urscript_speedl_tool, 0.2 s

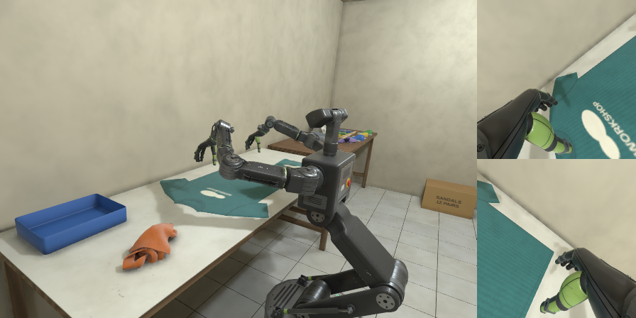R 121 459 1909, -1 100 0, -83 0 56, 82, tips 15 1 126, 21 96 126, 4 99 125, -12 97 122, -28 98 106. L -143 434 1491, 0 100 0, 82 0 -57, 82, tips 15 -1 126, 21 -96 126, 4 -100 125, -12 -97 122, -28 -98 106. Base. Camera 1438, 1 27 96, 100 -5 0

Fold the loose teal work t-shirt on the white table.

speedl(in_tool([-0.001, 0.080, 0.054, 0.00, 0.00, 0.00]), a=5) # right
rq_move(51) # right
set_thumb([0.000, 0.001, -0.008]) # right
set_index([0.000, -0.013, -0.001]) # right
set_middle([0.000, -0.022, 0.000]) # right
set_ring([0.000, -0.007, 0.000]) # right
set_little([0.000, -0.008, 0.004]) # right
speedl(in_tool([-0.109, -0.101, 0.076, 0.00, 0.00, 0.00]), a=5) # left
rq_move(52) # left
set_thumb([0.000, -0.001, -0.008]) # left
set_index([0.000, 0.013, -0.001]) # left
set_middle([0.000, 0.019, 0.000]) # left
set_ring([0.000, 0.012, 0.000]) # left
set_little([0.000, 0.008, 0.004]) # left
set_base([0.000, 0.000, 0.00])
